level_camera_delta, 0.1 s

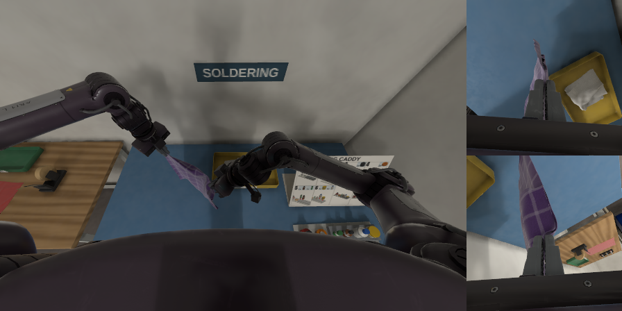R -70 513 208, -60 79 12, -47 -22 -85, 2. L -267 509 339, 9 99 8, 54 -11 83, 2. Base. Head 0 57. Camera 844, 0 84 54, 100 0 0

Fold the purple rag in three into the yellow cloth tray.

R500500500500500500499 L500500500500500500501 B500500500
